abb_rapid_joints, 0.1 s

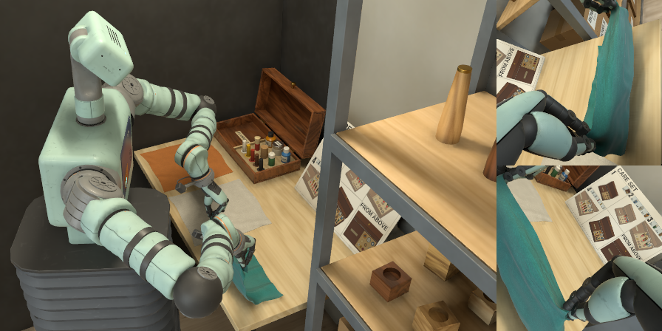R joints 68 62 -89 130 47 -56 75, 369 -104 145, -1 0 -100, 72 69 0, 0, tips 7 36 105, 17 36 103, 8 46 107. L joints 51 44 -72 139 74 -120 122, 290 88 145, -21 10 -97, -94 25 23, 0, tips 13 -35 105, 19 -43 106, 3 -36 104. Torso joints 298. Base. Camera 313 -1149 1218, 5 81 -59, 100 -6 0
T_ROB_R: MoveAbsJ [68.0,62.1,-89.2,130.4,47.1,-55.5,75.3], vmax, fine, tool0;
T_ROB_R: g_MoveTo 0.0;
T_ROB_R: Set_thumb [7.3,35.7,104.6];
T_ROB_R: Set_index [17.3,35.8,103.2];
T_ROB_R: Set_middle [8.2,46.4,107.0];
T_ROB_L: MoveAbsJ [51.3,43.5,-72.0,138.8,74.4,-119.9,121.8], vmax, fine, tool0;
T_ROB_L: g_MoveTo 0.0;
T_ROB_L: Set_thumb [13.3,-34.8,104.6];
T_ROB_L: Set_index [19.2,-43.3,105.9];
T_ROB_L: Set_middle [3.2,-36.4,104.1];
Set_torso [298.5];
Set_base [0.0,0.0,0.0];

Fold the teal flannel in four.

T_ROB_R: MoveAbsJ [66.7,62.4,-89.8,130.7,45.4,-54.8,74.1], vmax, fine, tool0;
T_ROB_R: Set_thumb [16.1,64.1,90.4];
T_ROB_R: Set_index [15.4,22.7,95.7];
T_ROB_R: Set_middle [4.1,33.4,100.8];
T_ROB_L: MoveAbsJ [50.0,42.8,-73.3,138.8,72.9,-120.0,122.4], vmax, fine, tool0;
T_ROB_L: Set_thumb [16.4,-62.6,90.0];
T_ROB_L: Set_index [14.5,-21.0,94.2];
T_ROB_L: Set_middle [4.1,-29.1,100.2];
